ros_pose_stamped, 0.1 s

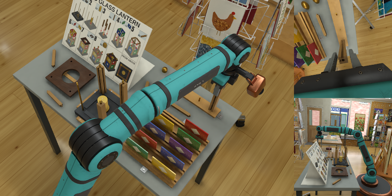R 860 -186 148, 0 0 -100, 100 -1 0, 37. Camera 78 -397 1172, 46 32 -83, 62 -78 4
pose: {position: {x: 0.8602, y: -0.1861, z: 0.1483}, orientation: {x: -0.712, y: -0.702, z: -0.001, w: 0.001}}
gripper: {position: 0.0375}

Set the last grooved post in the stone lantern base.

pose: {position: {x: 0.8607, y: -0.1860, z: 0.1479}, orientation: {x: -0.712, y: -0.702, z: 0.000, w: 0.001}}
gripper: {position: 0.0005}
